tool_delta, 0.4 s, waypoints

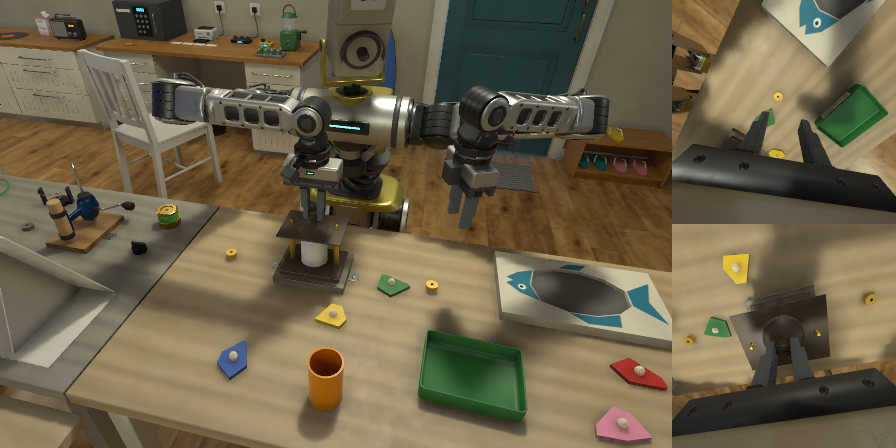R -40 497 735, 0 100 0, -98 0 22, 19. L 242 454 670, -1 100 0, 19 0 -98, 42. Base. Camera 659, 1 58 81, 100 -1 0

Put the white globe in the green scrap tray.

R500502467500500500482 L500500500500500500503 B500500500
